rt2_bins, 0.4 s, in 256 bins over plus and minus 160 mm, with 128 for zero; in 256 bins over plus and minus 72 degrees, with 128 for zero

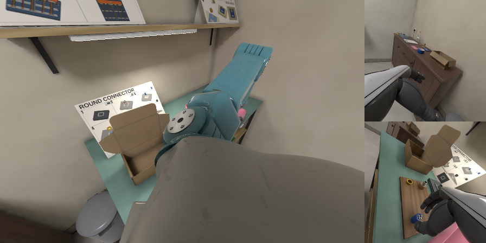R -49 -634 55, 0 0 -100, 100 -1 0, 32, tips 15 23 124, 23 71 126, 6 70 125. L 415 194 145, 37 -77 -52, -86 -50 11, 96, tips 15 12 123, 21 -106 124, 4 -106 125. Base. Head -86 39. Camera 87 -85 563, 6 -77 -63, -100 -8 0

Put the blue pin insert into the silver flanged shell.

0 128 127 117 128 128 125 170 128 128 128 128 128 128 128 128 128 128 128 128 128 128 128 0 128 128 128 128 128 128 128 128 128 128 128 128 128 128
